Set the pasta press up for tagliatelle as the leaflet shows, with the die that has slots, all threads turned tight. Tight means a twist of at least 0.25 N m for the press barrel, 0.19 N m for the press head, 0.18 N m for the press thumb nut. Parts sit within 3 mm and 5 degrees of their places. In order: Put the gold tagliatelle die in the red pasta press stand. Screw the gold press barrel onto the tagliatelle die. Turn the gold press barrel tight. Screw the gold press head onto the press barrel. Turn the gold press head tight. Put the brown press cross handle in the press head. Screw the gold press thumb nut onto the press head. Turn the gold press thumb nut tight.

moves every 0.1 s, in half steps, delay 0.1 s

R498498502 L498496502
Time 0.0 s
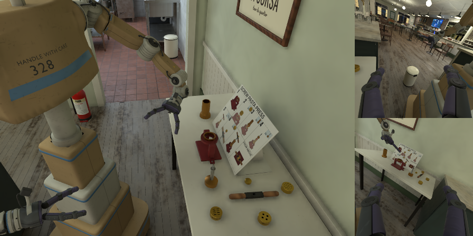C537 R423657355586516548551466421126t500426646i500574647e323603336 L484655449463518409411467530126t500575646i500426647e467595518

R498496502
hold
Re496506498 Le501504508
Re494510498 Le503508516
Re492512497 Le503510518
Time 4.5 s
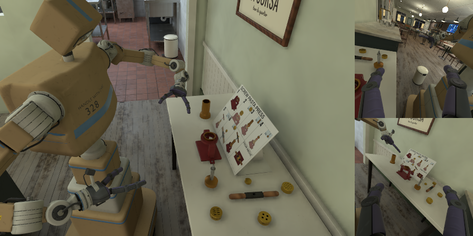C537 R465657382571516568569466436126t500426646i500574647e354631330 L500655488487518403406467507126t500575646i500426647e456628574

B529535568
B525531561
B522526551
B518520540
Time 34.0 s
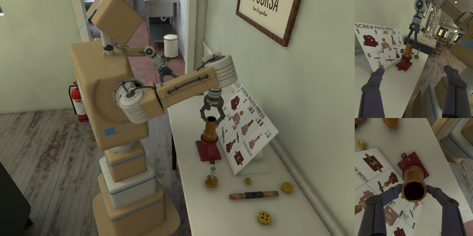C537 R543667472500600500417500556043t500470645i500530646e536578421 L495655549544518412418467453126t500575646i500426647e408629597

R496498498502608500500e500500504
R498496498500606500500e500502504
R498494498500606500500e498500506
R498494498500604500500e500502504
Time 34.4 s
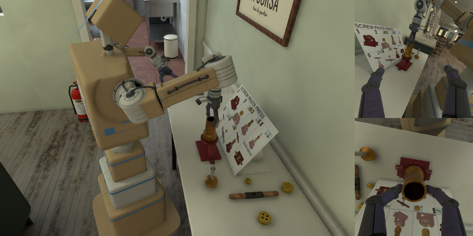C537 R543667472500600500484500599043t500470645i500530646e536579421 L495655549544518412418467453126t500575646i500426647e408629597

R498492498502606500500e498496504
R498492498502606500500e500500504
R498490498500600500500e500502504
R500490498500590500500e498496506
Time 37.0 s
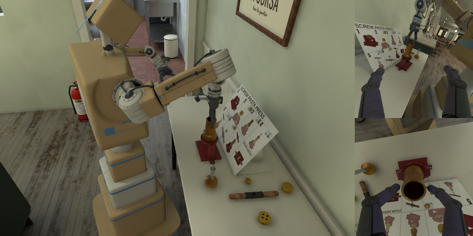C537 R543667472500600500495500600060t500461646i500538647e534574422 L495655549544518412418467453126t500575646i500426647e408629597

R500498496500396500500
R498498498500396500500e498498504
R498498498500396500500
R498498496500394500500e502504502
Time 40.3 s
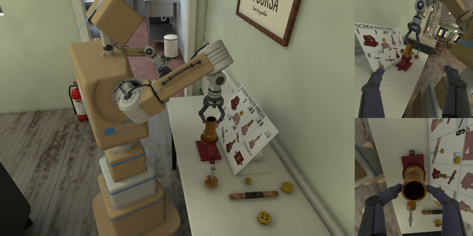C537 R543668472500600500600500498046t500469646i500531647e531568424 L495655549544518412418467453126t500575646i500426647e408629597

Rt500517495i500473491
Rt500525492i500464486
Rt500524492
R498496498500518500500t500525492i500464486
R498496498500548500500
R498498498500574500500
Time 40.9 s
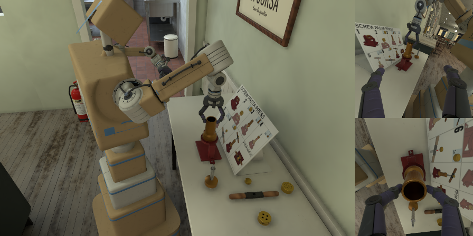C537 R543668472500600500599500488044t500470646i500530646e531569424 L495655549544518412418467453126t500575646i500426647e408629597

R498498498500592500500
R500498498500600500500
R500498498500604500500
R498498496500606500500
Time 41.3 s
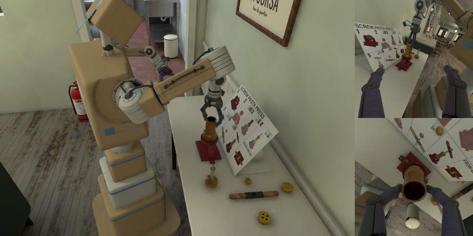C537 R543668472500600500568500427044t500470646i500530646e533572423 L495655549544518412418467453126t500575646i500426647e408629597

R498498496500606500500
R498498496500606500500
R498498496500606500500
R498498496500604500500e504512502
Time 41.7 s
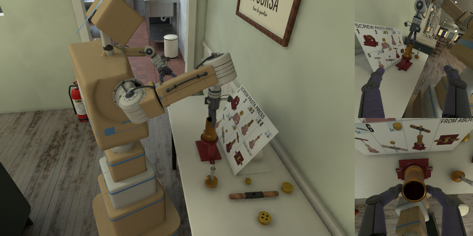C537 R543668472500600500495500400044t500470646i500530646e535577422 L495655549544518412418467453126t500575646i500426647e408629597

R498498496500604500500
R498498496500604500500e500502506
R498498496500606500500
R498498496500606500500e498498506
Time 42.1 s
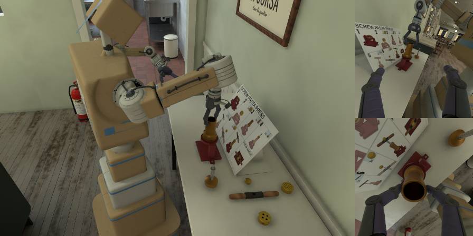C537 R543668472500600500425500434044t500470646i500530646e536579421 L495655549544518412418467453126t500575646i500426647e408629597

R498498496500602502500
R498498496500602500500e500504504
R498498496500604500500e497498508
R498498498500604500500
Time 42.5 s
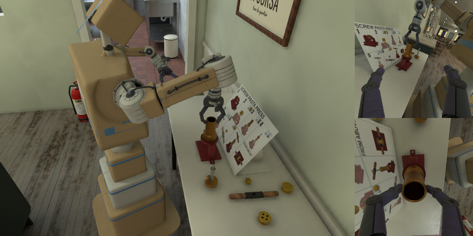C537 R543668472500600500400500507044t500470646i500530646e536579421 L495655549544518412418467453126t500575646i500426647e408629597

R498498498500604500500e500502504
R498498496502604500500
R498498498502604500500e500502504
R498498498500606502500e498496506
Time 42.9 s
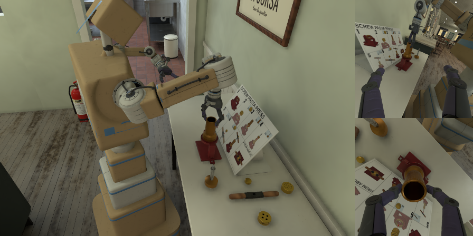C537 R543668472500600500435500576044t500470646i500530646e536579421 L495655549544518412418467453126t500575646i500426647e408629597

R498498498500604500500e500502504
R498498498500606500500e500502502
R498498498502604500500
R498498498502604500500e500500502
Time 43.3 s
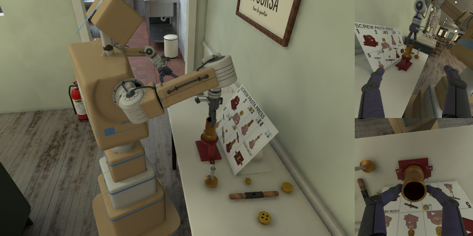C537 R543668472500600500510500600044t500470646i500530646e536579422 L495655549544518412418467453126t500575646i500426647e408629597

R498498498500604500500
R498498498500594500500
R498498498502578500500e504512498
R498498498502554500500
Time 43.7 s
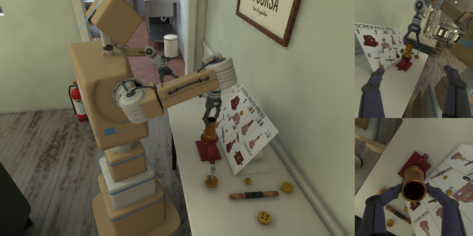C537 R543668472500600500574500567044t500470646i500530646e536580422 L495655549544518412418467453126t500575646i500426647e408629597

R498496498500524500500
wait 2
Rt500519494i500472491
Rt500506499i500490498
Rt500499500i500501500
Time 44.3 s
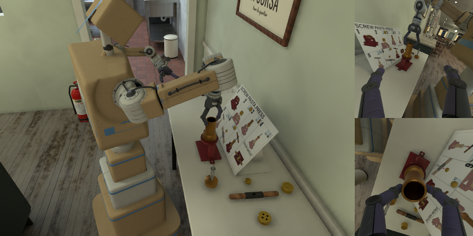C537 R543668472500600500585500553045t500469646i500531647e537581421 L495655549544518412418467453126t500575646i500426647e408629597

Rt500497500i500503500
Rt500495500i500505500
Rt500493500i500506500
Rt500495500
hold
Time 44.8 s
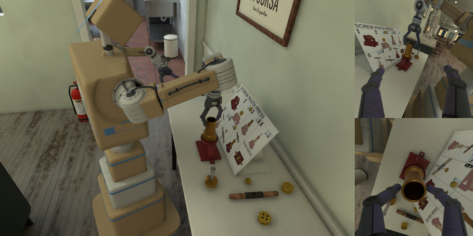C537 R543668472500600500585500553057t500463646i500537647e536581421 L495655549544518412418467453126t500575646i500426647e408629597

R498498496500496500500i500501500
R498498496500472500500
R500498496500442500500
R500498498502420500500
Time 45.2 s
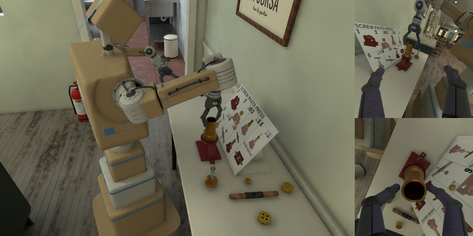C537 R543668472500600500575500566060t500461646i500538647e536581421 L495655549544518412418467453126t500575646i500426647e408629597

R498498498500408500500e494484506
R498498496500402500500
R498498496500402500500
R498498498500402500500e492482507
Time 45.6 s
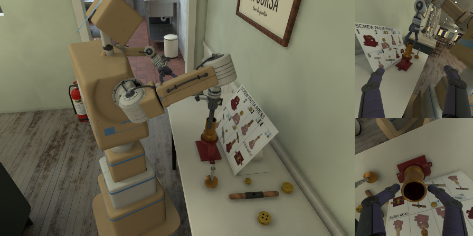C537 R543668472500600500515500599060t500461646i500538647e535578422 L495655549544518412418467453126t500575646i500426647e408629597

R498498498500402500500
R498496498500400500500
R500498496500404500500
R500498496502418500500e492486507
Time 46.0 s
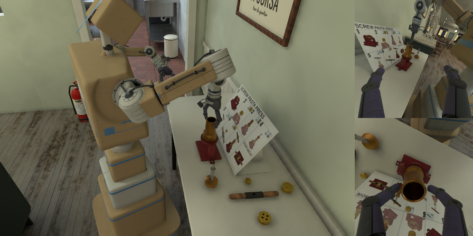C537 R543668472500600500444500583060t500461646i500538647e534574423 L495655549544518412418467453126t500575646i500426647e408629597

R498498496502436500500
R498496498500464500500
hold
hold
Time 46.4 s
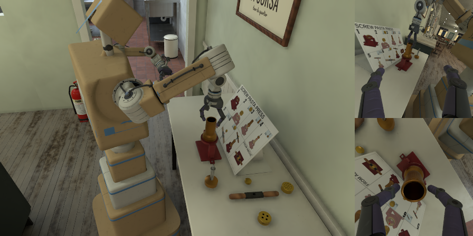C537 R543668472500600500416500555060t500461646i500538647e532571424 L495655549544518412418467453126t500575646i500426647e408629597

hold
Rt500505500i500495500
hold
Rt500505500i500495500
Rt500505500i500495500
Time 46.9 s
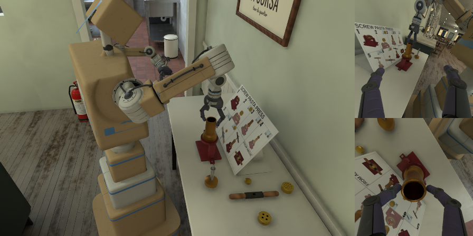C537 R543668472500600500416500555051t500466646i500534647e532571424 L495655549544518412418467453126t500575646i500426647e408629597

Ri500495500
Rt500499500i500495500
Rt500504499i500493499
Rt500514497i500480495
Rt500524493i500469488
Rt500525492i500466486
R498498496500516498500t500526492i500464486
R498498496500542498500
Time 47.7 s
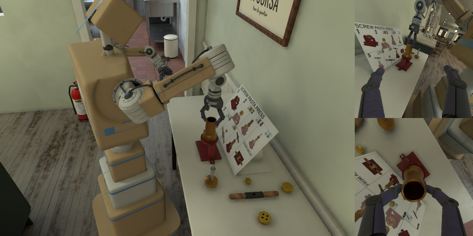C537 R543668472500600500416500555044t500469646i500530646e532571424 L495655549544518412418467453126t500575646i500426647e408629597

R498498496500566500500i500465486
R498498496502586500500
R498498496502596500500
R498498496500596502500e506516500
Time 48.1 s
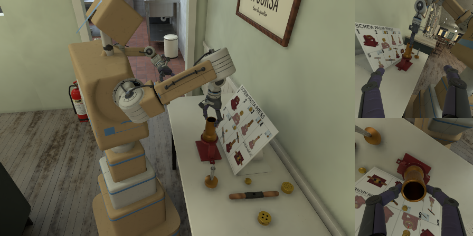C537 R543668472500600500451500587044t500470646i500530646e534574422 L495655549544518412418467453126t500575646i500426647e408629597

R498498496500596502500
R498498496500596500500
R498498496500586500500
R498498498500572500500e502508504
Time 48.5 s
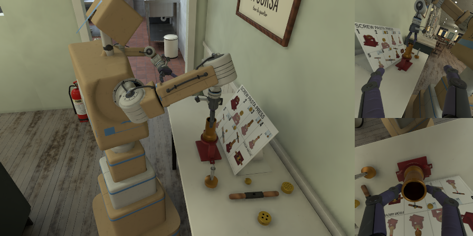C537 R543669472500600500521500598044t500470646i500530646e535578421 L495655549544518412418467453126t500575646i500426647e408629597

R498498498500556500500
R498498496500540500500
R500498496500532500500
R500498496500532500500
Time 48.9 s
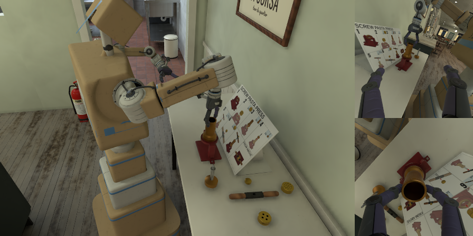C537 R543669472500600500560500580044t500470646i500530646e536579421 L495655549544518412418467453126t500575646i500426647e408629597

R498498496500532500500
R496498500502530500500
R496498502502530500500
R494498504502530500500
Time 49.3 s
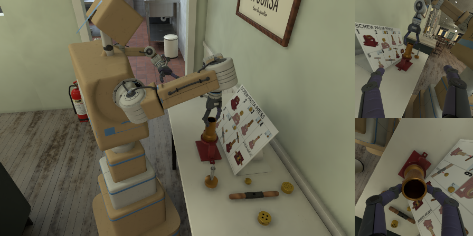C537 R544669471500600500576500565043t500470646i500530646e536581421 L495655549544518412418467453126t500575646i500426647e408629597

R494498504500524500500
R496498502500514500500
hold
hold
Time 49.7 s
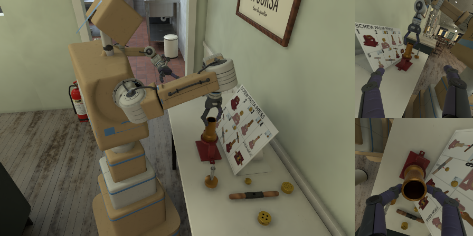C537 R543669471500600500585500553044t500470646i500530646e537582421 L495655549544518412418467453126t500575646i500426647e408629597

Rt500519494i500472491
Rt500506499i500490498
Rt500499500i500501500
Rt500497500i500503500
Rt500496500i500505500
Rt500493500i500507500
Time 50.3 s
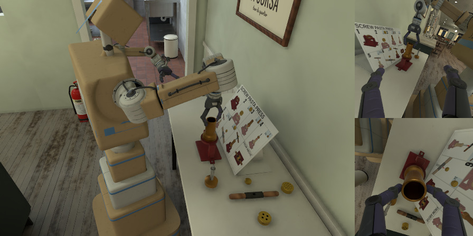C537 R543669472500600500585500552048t500468646i500533646e537582421 L495655549544518412418467453126t500575646i500426647e408629597

Ri500505500
Rt500497500
R498496496500494500500
R498496498500472500500
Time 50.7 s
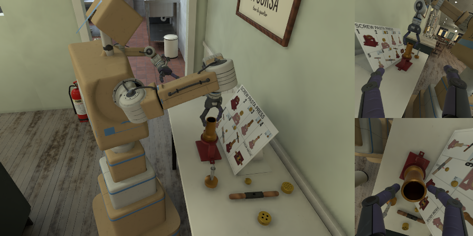C537 R543669472500600500586500552060t500461646i500538646e537582421 L495655549544518412418467453126t500575646i500426647e408629597

R498498498500446500500e496490506
R498498498500424500500
R500498496500410500500
R500496498502404500500e494484506
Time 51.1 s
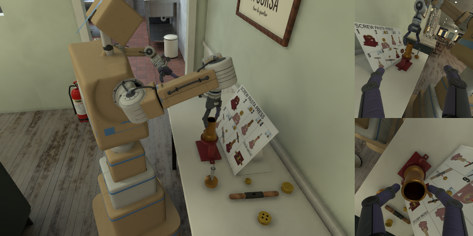C537 R543669472500600500561500579060t500461646i500538646e536580422 L495655549544518412418467453126t500575646i500426647e408629597

R498498496502402500500
R498498496500404500500
R498498496500406500500
R498496498500420500500e491484509
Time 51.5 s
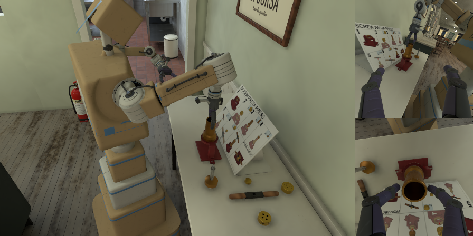C537 R543669472500600500492500600060t500461646i500538646e535576422 L495655549544518412418467453126t500575646i500426647e408629597

R498496498500438498500
R498498496500466498500
hold
hold
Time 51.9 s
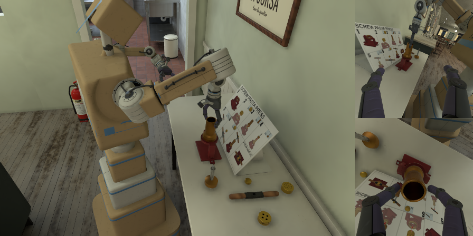C537 R543668472500600500448500586060t500461646i500538646e534574423 L495655549544518412418467453126t500575646i500426647e408629597

R500498498
hold
Rt500505500i500495500
hold
Rt500505500i500495500
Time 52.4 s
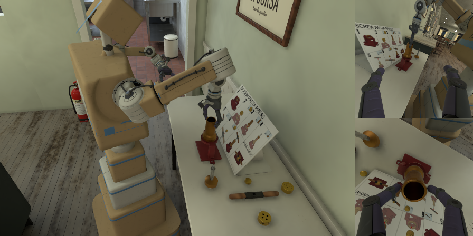C537 R543668472500600500448500586056t500464646i500536646e534574423 L495655549544518412418467453126t500575646i500426647e408629597

Rt500505500i500495500
Rt500505500i500495500
Rt500505500i500495500
Rt500508498i500488497
Rt500517495i500474492
R498498498500504500500t500524491i500464486
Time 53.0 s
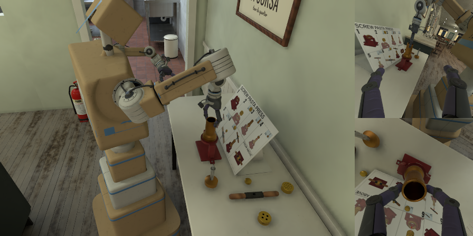C537 R543668472500600500448500586046t500469646i500532646e534574423 L495655549544518412418467453126t500575646i500426647e408629597

R498498498500526500500i500465487
R498498498502546500500t500525491i500464486
R498496498502546500500
R494498496500538502500
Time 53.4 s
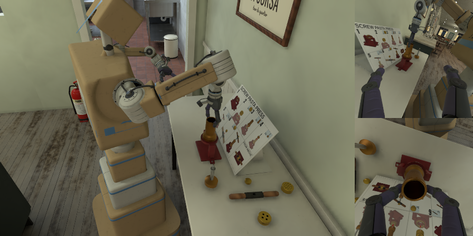C537 R544669472501600501468500595043t500470646i500530646e534575422 L495655549544518412418467453126t500575646i500426647e408629597

R492498497500536502500
R496498498500534500500
R498498498500532500500
R500498498500532500500
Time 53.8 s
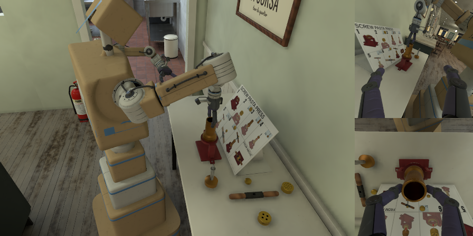C537 R543669472500600500492500600044t500470646i500530646e535576422 L495655549544518412418467453126t500575646i500426647e408629597

R500498498500534500500e500502504
R494498498500532500500
R492498499500520500500
hold
